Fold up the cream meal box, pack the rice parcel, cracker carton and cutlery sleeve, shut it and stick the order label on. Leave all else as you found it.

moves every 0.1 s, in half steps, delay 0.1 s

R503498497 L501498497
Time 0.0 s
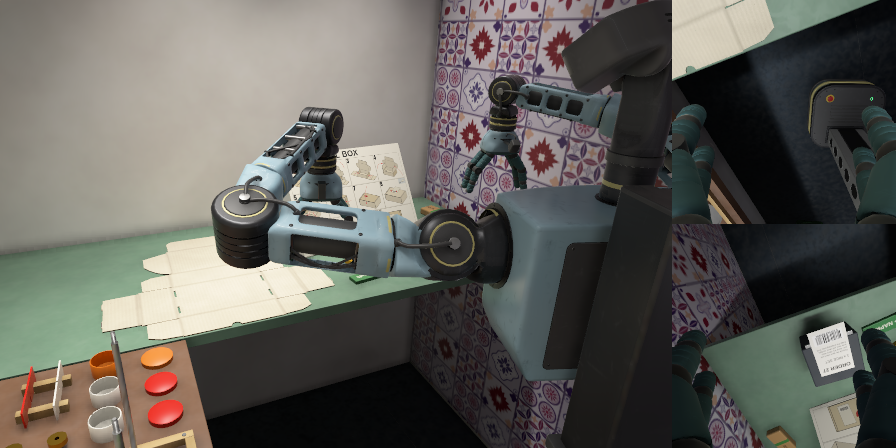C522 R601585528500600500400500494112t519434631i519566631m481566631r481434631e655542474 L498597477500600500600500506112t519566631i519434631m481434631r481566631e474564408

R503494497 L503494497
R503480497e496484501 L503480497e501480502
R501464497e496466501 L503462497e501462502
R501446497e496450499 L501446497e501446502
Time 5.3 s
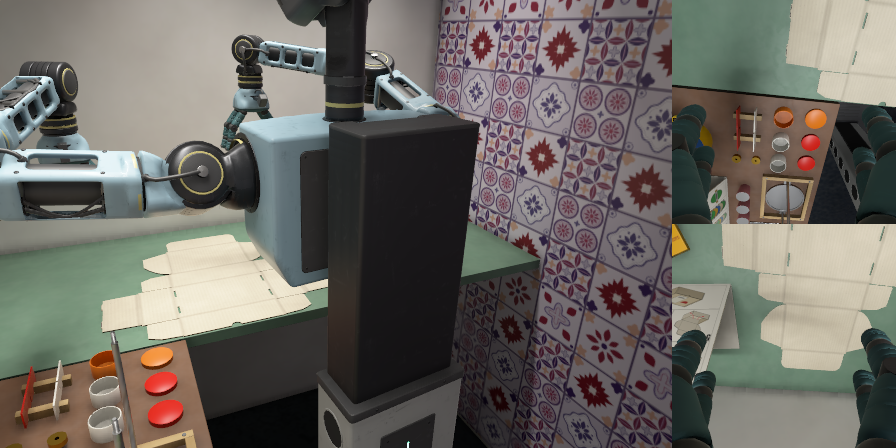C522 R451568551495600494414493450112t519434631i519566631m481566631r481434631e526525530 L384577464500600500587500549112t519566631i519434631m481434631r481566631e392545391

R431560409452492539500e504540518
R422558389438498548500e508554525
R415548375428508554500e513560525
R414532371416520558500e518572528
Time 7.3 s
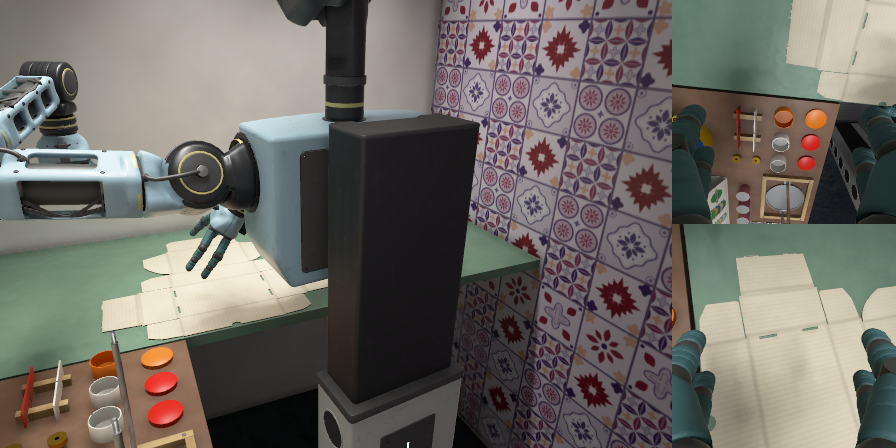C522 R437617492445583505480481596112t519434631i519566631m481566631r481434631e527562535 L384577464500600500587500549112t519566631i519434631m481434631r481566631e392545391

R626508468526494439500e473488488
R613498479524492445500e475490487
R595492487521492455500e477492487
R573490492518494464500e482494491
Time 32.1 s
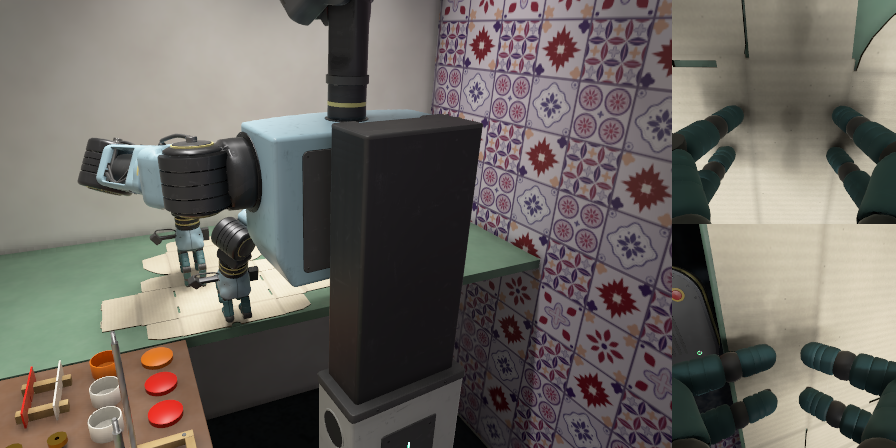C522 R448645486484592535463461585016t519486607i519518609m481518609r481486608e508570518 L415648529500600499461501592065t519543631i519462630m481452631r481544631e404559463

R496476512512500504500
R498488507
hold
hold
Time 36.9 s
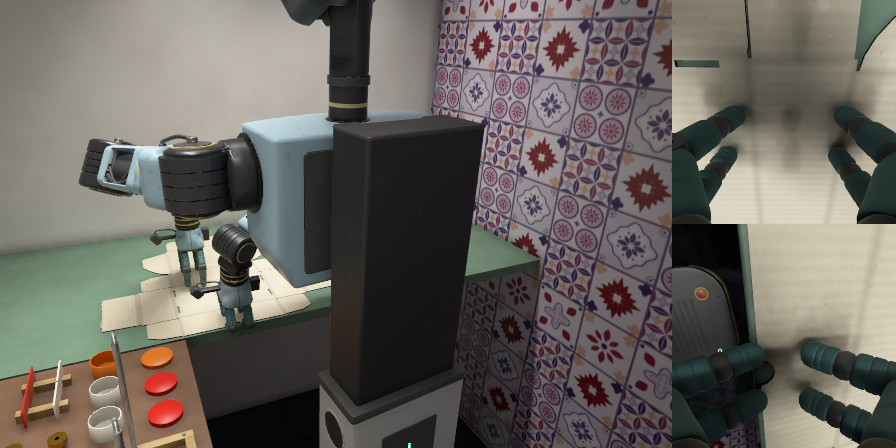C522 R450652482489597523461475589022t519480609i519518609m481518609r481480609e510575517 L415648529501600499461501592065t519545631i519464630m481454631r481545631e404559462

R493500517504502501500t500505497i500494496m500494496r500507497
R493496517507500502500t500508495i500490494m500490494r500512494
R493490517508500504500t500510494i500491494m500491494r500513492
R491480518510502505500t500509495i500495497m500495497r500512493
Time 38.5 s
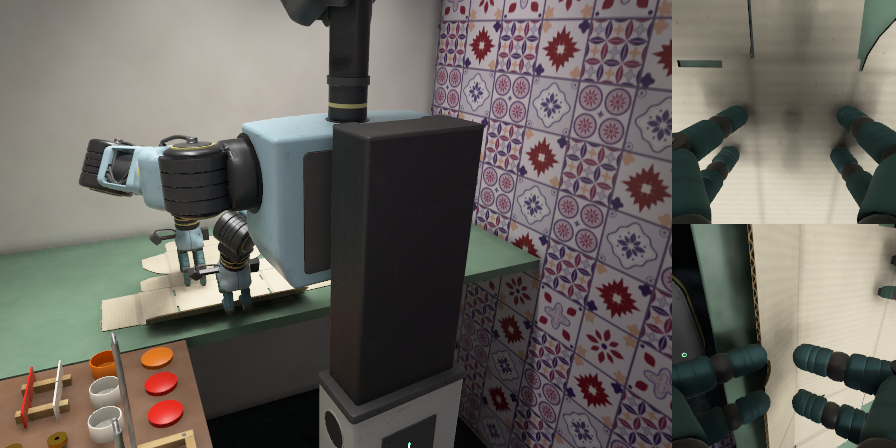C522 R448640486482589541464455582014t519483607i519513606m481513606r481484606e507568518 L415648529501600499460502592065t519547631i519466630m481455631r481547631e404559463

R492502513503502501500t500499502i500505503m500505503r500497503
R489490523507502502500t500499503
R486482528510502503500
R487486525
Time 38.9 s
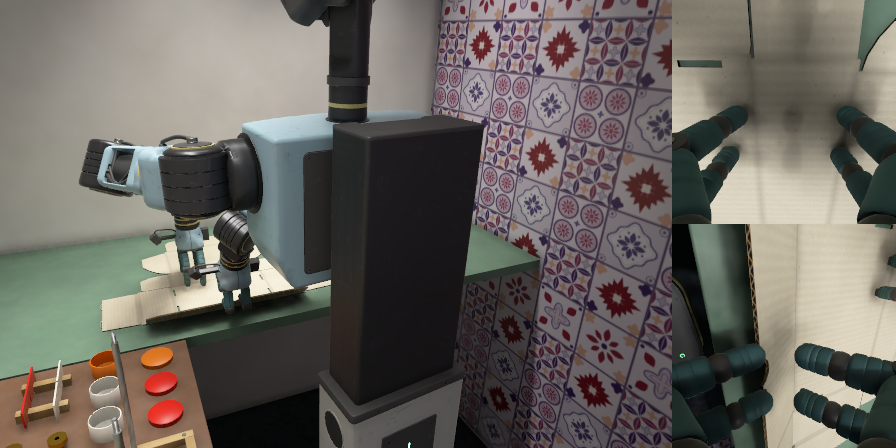C522 R448637488480588543464453581021t519480609i519517609m481517609r481483609e507566518 L415648529501600499460502592065t519547631i519466630m481455631r481547631e404559463

Rt500503501
Rt500503501i500501500m500501500
Rt500503502
R499502503500500500500t500503502 L499502503500500500500
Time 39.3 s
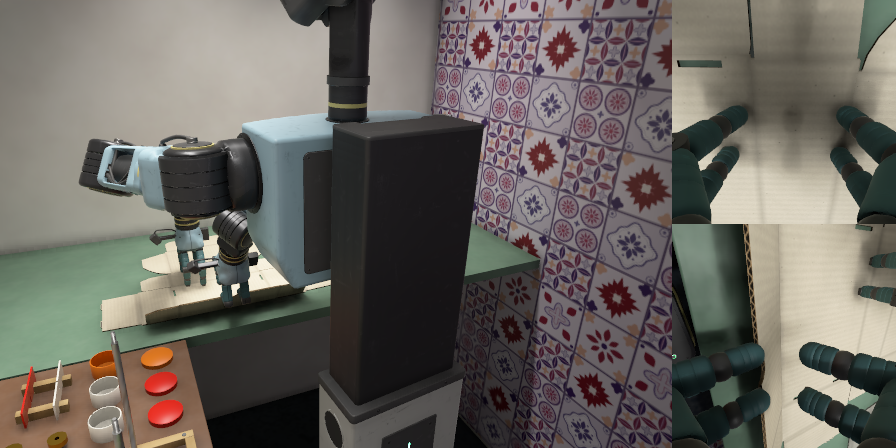C522 R447636489480588544465452580021t519481609i519518609m481518609r481482609e507566518 L415648529501600499460502592065t519547631i519466630m481455631r481547631e404559463

hold
hold
Rt500499499
hold
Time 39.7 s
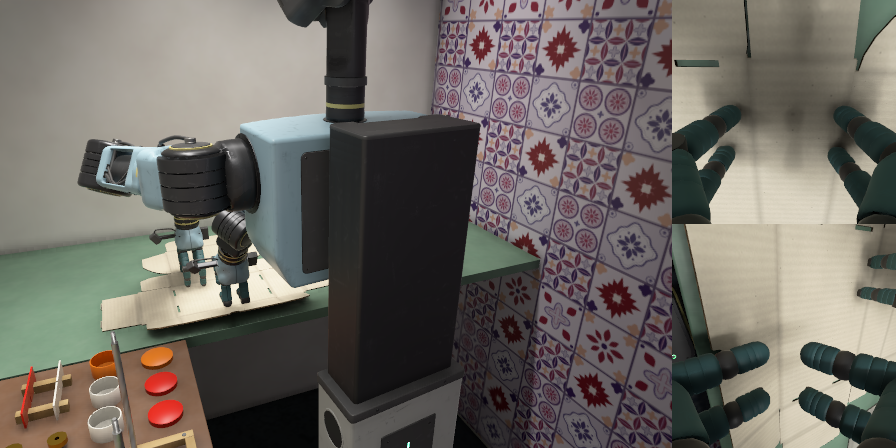C522 R446637490480588544465452580018t519484611i519518609m481518609r481482609e507566519 L414648530501600499460502592068t519544631i519460631m481451632r481544631e404559462

R499496504 L501508496
R490490527503502501500 L501522491503500501500
R482486546504502501500 L502532489
R477496556 L502534489
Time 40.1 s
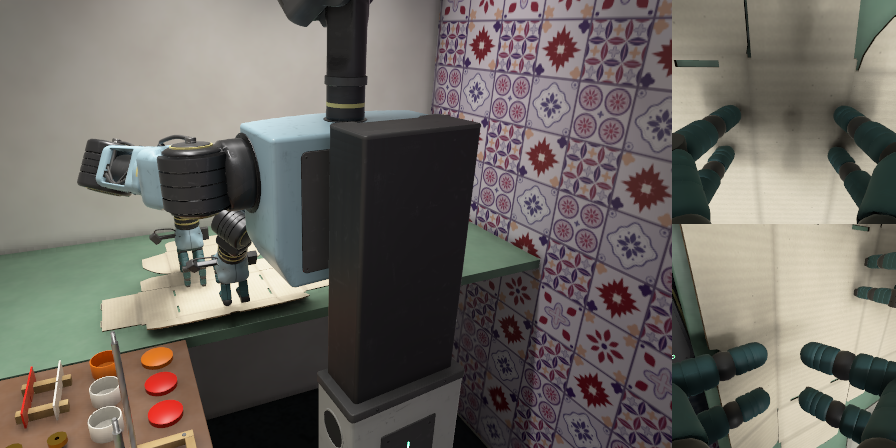C522 R446635492480587545465451580020t519482609i519518609m481518609r481482609e508565519 L414648529501600499460501592068t519545631i519461630m481451631r481545631e404559462

R475510557
R476522553
R478528548e506504504
R481532542
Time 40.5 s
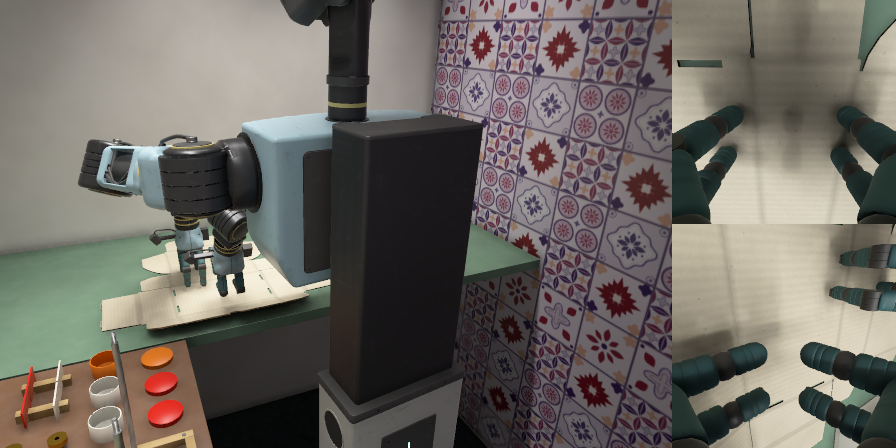C522 R442637502481587546465450580020t519482609i519518609m481518609r481482609e509565521 L415648529501600499460502592068t519547631i519462630m481453631r481547631e404559462

R483536537
R486536532
R494522525
R514486510
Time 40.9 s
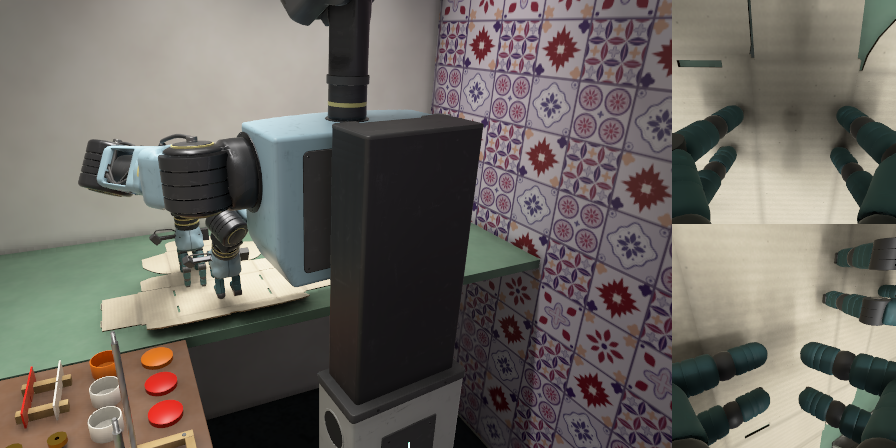C522 R439643508481587546465450580020t519482609i519518609m481518609r481482609e510568520 L415648529501600499460501592068t519547631i519462630m481453631r481547631e404559462

R538450500
R559428501e538454549
R568428513499494498500e550448555
R556448536497472492500e567448560
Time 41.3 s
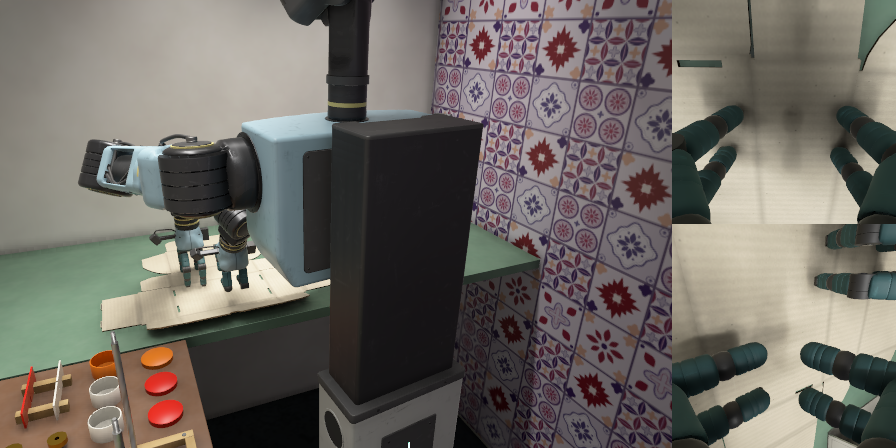C522 R446635509479586546465450579020t519482609i519518609m481518609r481482609e516561528 L415648529501600499460501592068t519547631i519462630m481453631r481547631e404560462

R540472556495448485500e576452557
R529494568494436481500
R526506569494430481500
R526516569494430481500
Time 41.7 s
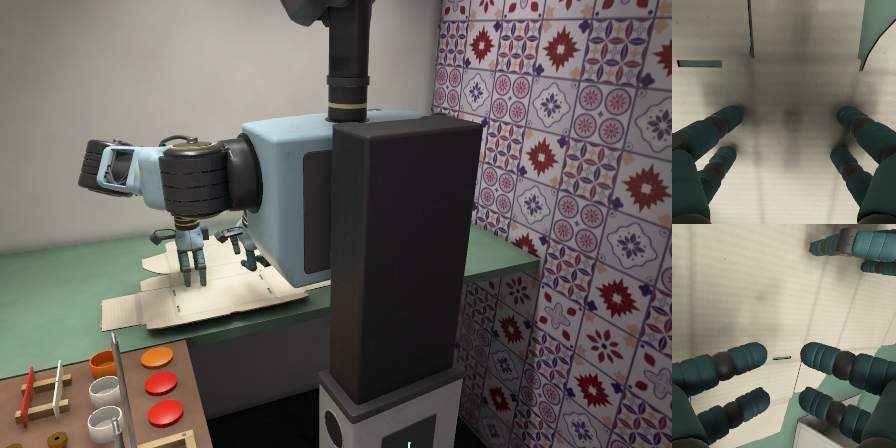C522 R454630518474590536439456565020t519482609i519518609m481518609r481482609e530554538 L415648529501600499460501592068t519547631i519462630m481453631r481547631e404560462

R526520569494430483500
R524522570492430484500
R524520570492430484500
R522520571492430484500e535492509
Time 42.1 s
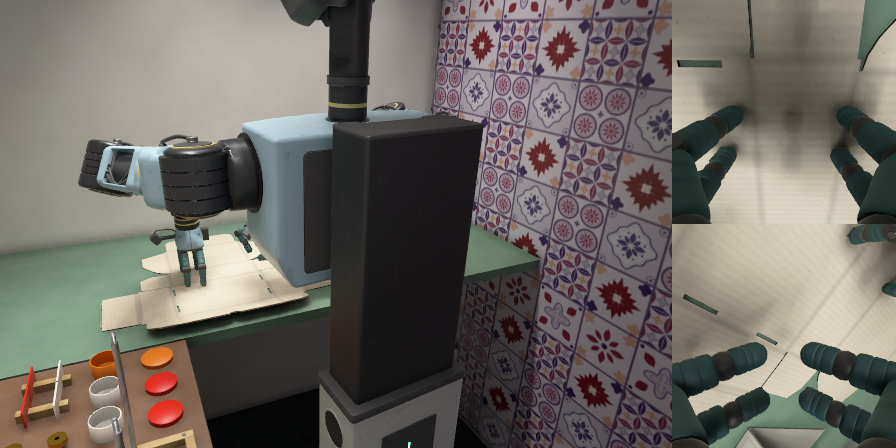C522 R459634530471594519412466533020t519482609i519518609m481518609r481482609e542552542 L415648529501600499460501592068t519547631i519462630m481453631r481547631e404560462

R522520571494430481500
R521520569494430483500
R521522569494430483500
R521522569494430483500
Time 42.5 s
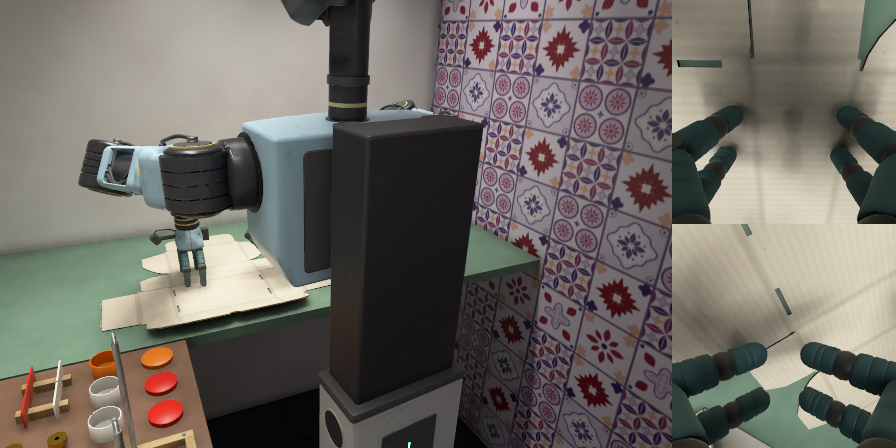C522 R463637543477597504403477493020t519482609i519518609m481518609r481482609e545553542 L415648529501600499460501592068t519547631i519462630m481453631r481547631e404559462

R518530559494436483500
R508546537496458489500
R501556515
R496542501
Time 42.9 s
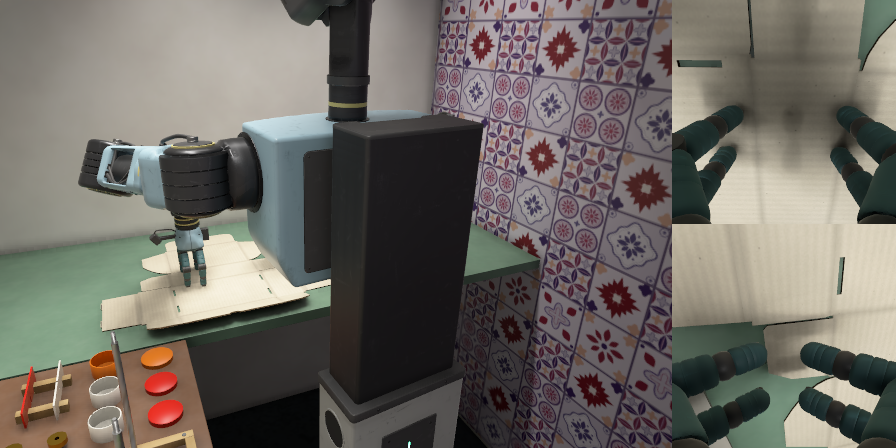C522 R466644552485599493409484462020t519482609i519518609m481518609r481482609e542560541 L415648529501600499460501592068t519547631i519462630m481453631r481547631e404559462

hold
hold
hold
hold
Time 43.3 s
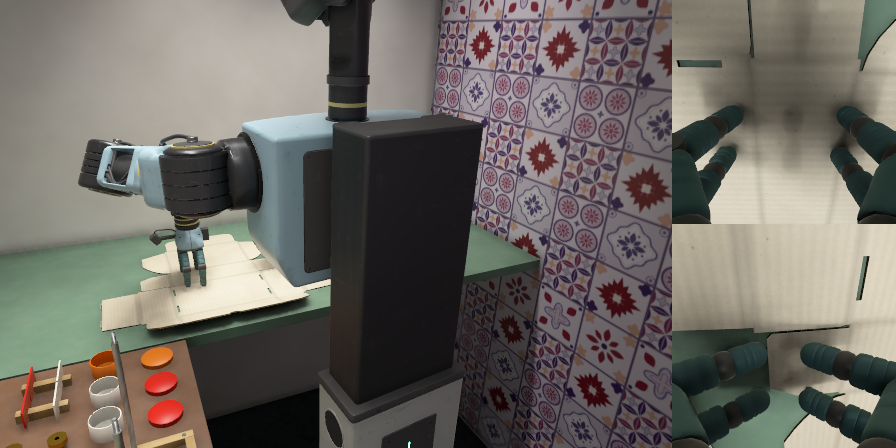C522 R466647552486599494409484461020t519482609i519518609m481518609r481482609e541561541 L415648529501600499460501592068t519547631i519462630m481453631r481547631e404559462

hold
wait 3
R495518504500498500500
R494534508
R494536506
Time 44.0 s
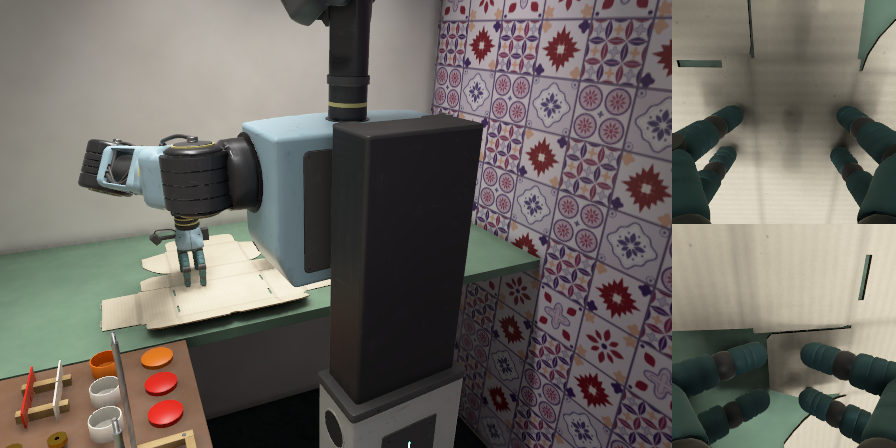C522 R466650552486599494410484460020t519482609i519518609m481518609r481482609e540563540 L415648529501600499460501592068t519547631i519462630m481453631r481547631e404559462

R495526504499500503500
R494512500497500505500
R493504498497500510500e505500503
R487502494494500515500
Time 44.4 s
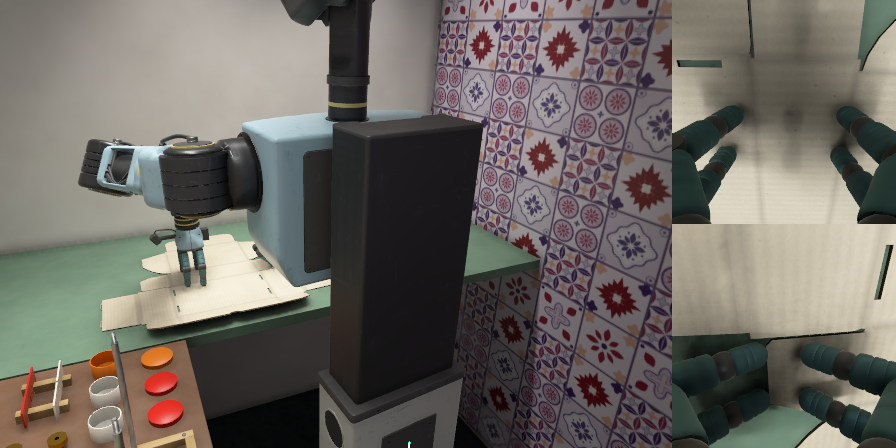C522 R465653553483598492410481460019t519483609i519518609m481518609r481482609e540565539 L415648529501600499460501592068t519547631i519462630m481453631r481547631e404559462

R483500493493500517500
R485496494492500515500
R487492494495500510500
R490486495496500508500
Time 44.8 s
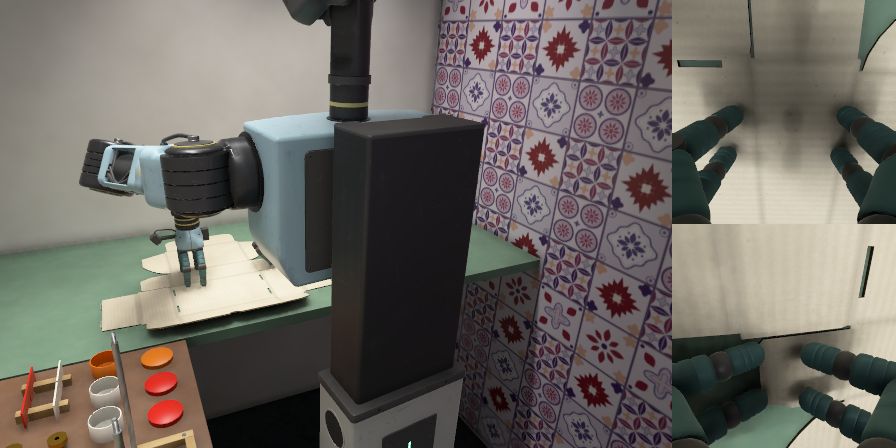C522 R464652552474596489412472461022t519480610i519518609m481518609r481480610e543565540 L415648529501600499460502592068t519547631i519462630m481453631r481547630e404559462

R487478494496500508500t500502499r500502500
R485466492494500513500t500503498r500504499
R480456492493500517500t500504498
R470448487490500520500t500505498r500505498
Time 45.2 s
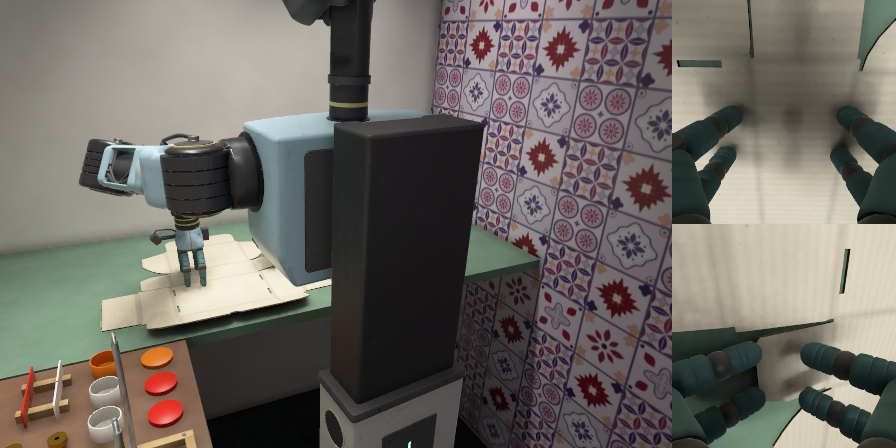C522 R463646552468594486414465462023t519479610i519518609m481518609r481479610e547564541 L415648529501600499460501592068t519547631i519462630m481452631r481547630e404559462

R460444482491500522500r500506498
R445452476491500518500t500506498
R435468471494500513500e472496497
R430490469
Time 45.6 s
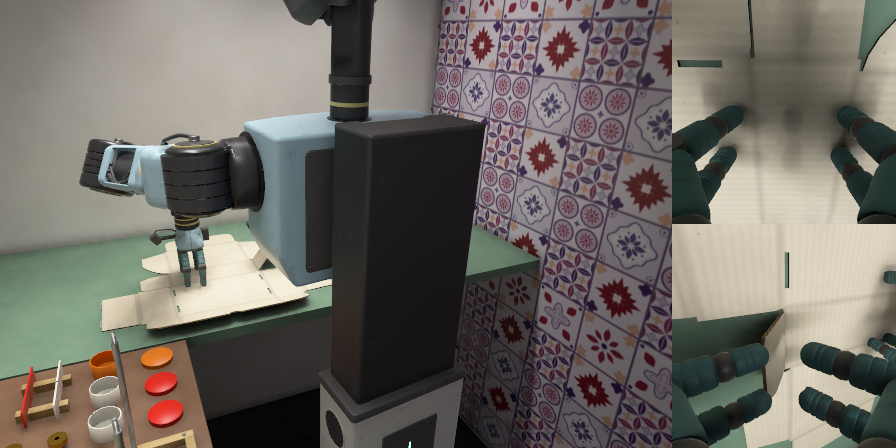C522 R455636548458589482419454464017t519485606i519518609m481518609r481486607e548563542 L415648529501600499460502592068t519547631i519462630m481453631r481547631e404560462

R430512469
R437530471t500497503r500497503
R445546474500500500500t500494504r500495504
R455552479t500491505r500494505
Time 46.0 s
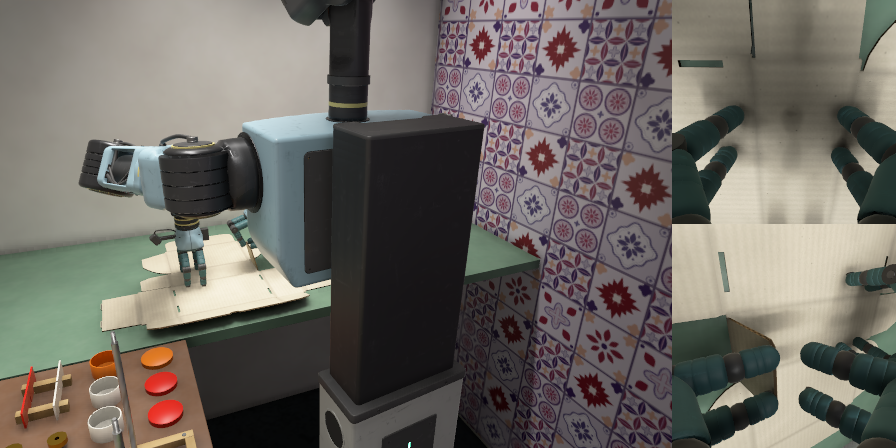C522 R444639543457588481419453465016t519486608i519518609m481518609r481486608e537566539 L415648529501600499460502592068t519547631i519463630m481453631r481547631e404560462

R459540484t500494503r500496502
R468536486r500498500
R473536488t500499500
R480530492
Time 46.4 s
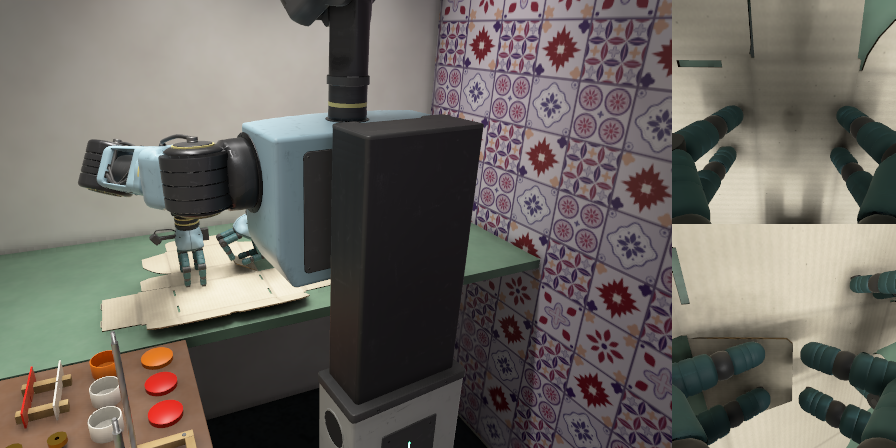C522 R438646541457588481419453465022t519480610i519518609m481518609r481482609e531570535 L415648529501600499460501592068t519547631i519462630m481453631r481547630e404559462

R486524496t500501499
R491516499t500501499
hold
Rt500501500
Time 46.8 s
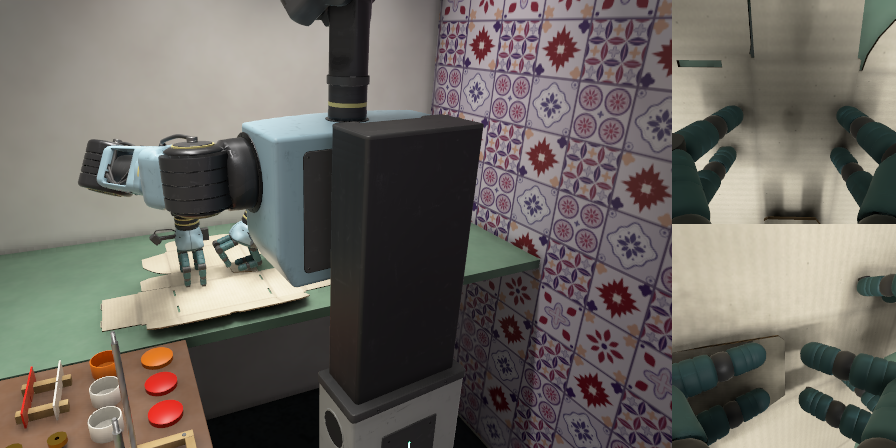C522 R436649540457588481419453465020t519482609i519518609m481518609r481482609e528572533 L415648529501600499460501592068t519547631i519462630m481453631r481547630e404559462

R498502501
R503490501
R505472503e511476515
R511450507
R516430503500502500500
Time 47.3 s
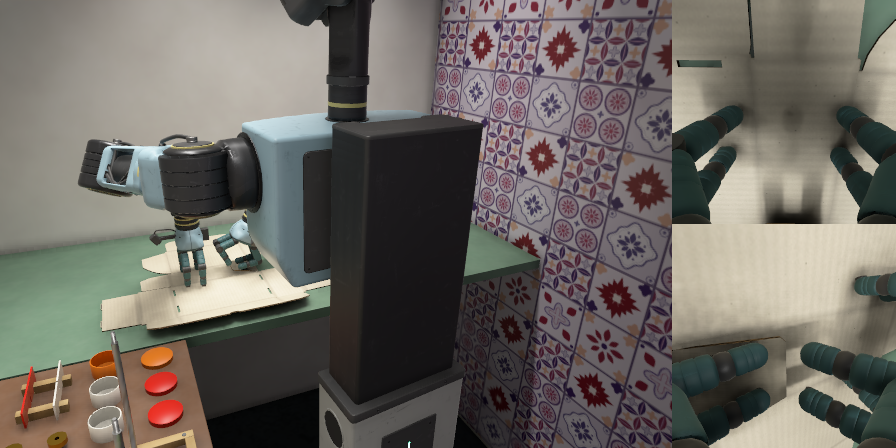C522 R437646540457588481419453465019t519483609i519518609m481518609r481482609e531569535 L415648529501600499460501592068t519547631i519462630m481453631r481547630e404559462

R521414482499520498500t500499500
R526408453499542498500
R527428432497560499500e533406523
R526456421498566501500e511418509
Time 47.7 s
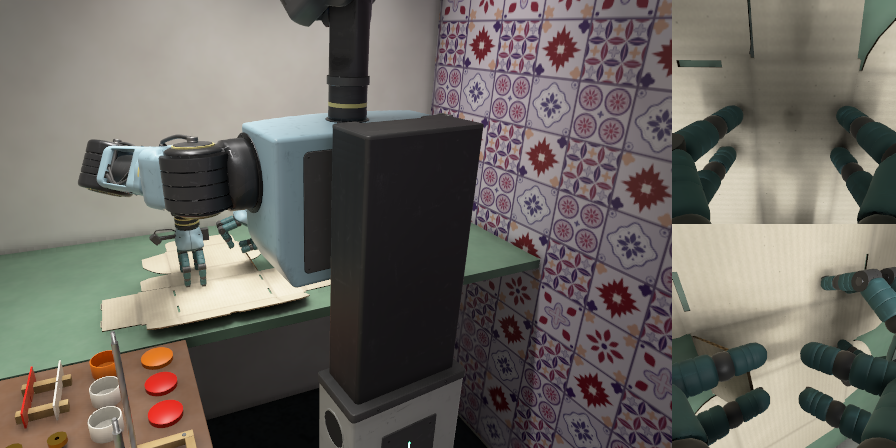C522 R441631536455588489414453478020t519482609i519518609m481518609r481482609e539555541 L415648529501600499460501592068t519547631i519462630m481453631r481547630e404560462

R520492417497570499500
R517518412497570499500
R513528403497570499500
R511524395497572499500
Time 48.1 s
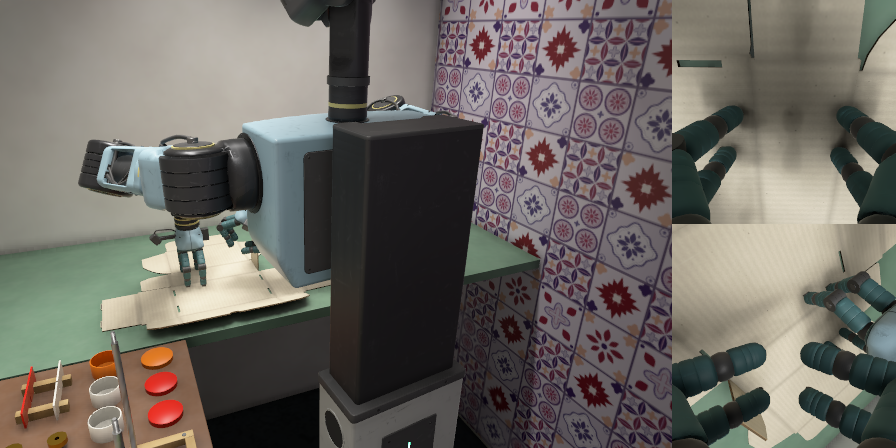C522 R445629521455589509413454517020t519482609i519518609m481518609r481482609e534550539 L415648529501600499460501592068t519547631i519462630m481453631r481547630e404560462

R511520389500572500500
R511518389500572500500e414542451
R512524392500572500500e412546441
R513528394500572500500e412552428
